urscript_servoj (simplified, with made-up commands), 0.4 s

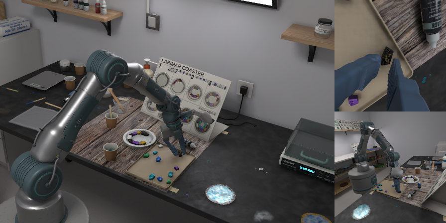R joints 32 38 95 -18 33 137, 558 -375 34, 12 -27 -96, 40 -87 30, 16. Torso joints 45. Base. Camera -878 -606 1034, 85 18 -49, 24 -97 5
servoj([0.5547, 0.6694, 1.6577, -0.3055, 0.5815, 2.3869])
rq_move(208)
set_torso([0.045])
set_base([0.000, 0.000, 0.0000])

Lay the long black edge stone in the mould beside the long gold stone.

servoj([0.5553, 0.6718, 1.6601, -0.3232, 0.5758, 2.4095])
set_base([0.000, 0.000, -0.0001])
